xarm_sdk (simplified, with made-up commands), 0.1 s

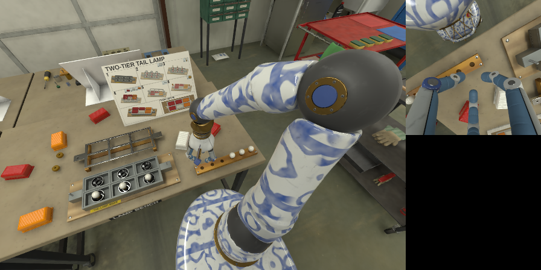R 353 44 954, 0 1 -100, 81 59 1, 35, tips 0 -26 147, 22 13 147, -22 13 146. Base. Camera 12 131 1548, 59 -16 -79, -26 -97 0
arm.set_servo_cartesian([353.0, 44.4, 954.3, 179.4, -0.4, 126.3])
arm.set_gripper_position(210)
arm.move_thumb(0.0, -25.9, 146.7)
arm.move_index(21.8, 12.7, 146.6)
arm.move_middle(-22.1, 12.8, 146.5)
base.move(0.0, 0.0, 0.0)

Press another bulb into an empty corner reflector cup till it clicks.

arm.set_servo_cartesian([354.2, -20.2, 953.1, 179.8, 0.0, 126.3])
arm.move_thumb(0.0, -25.9, 146.8)
arm.move_index(22.0, 12.9, 146.8)
arm.move_middle(-22.4, 13.1, 146.6)
base.move(-0.1, -0.1, 0.0)
